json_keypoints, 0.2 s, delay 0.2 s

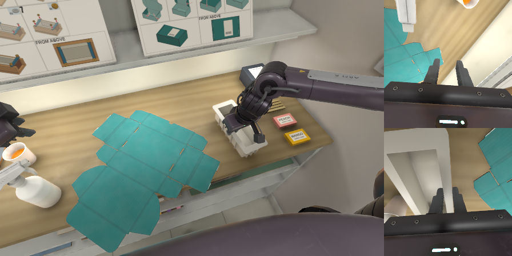R 471 -277 90, 25 4 -97, -15 99 1, 17. L 535 329 257, 49 0 -87, 75 50 43, 32. Base. Head -16 54. Camera 127 -21 660, 56 -16 -81, -28 -96 0
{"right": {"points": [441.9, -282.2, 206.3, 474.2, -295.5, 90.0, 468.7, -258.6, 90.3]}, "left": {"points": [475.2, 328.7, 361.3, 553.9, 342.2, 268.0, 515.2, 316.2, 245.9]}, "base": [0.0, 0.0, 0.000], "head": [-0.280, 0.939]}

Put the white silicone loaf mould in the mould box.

{"right": {"points": [440.7, -281.3, 230.0, 473.5, -292.0, 114.0, 469.0, -261.6, 114.0]}, "left": {"points": [474.4, 329.3, 361.4, 553.1, 342.7, 268.2, 514.4, 316.7, 246.1]}, "base": [0.0, 0.2, 0.000]}
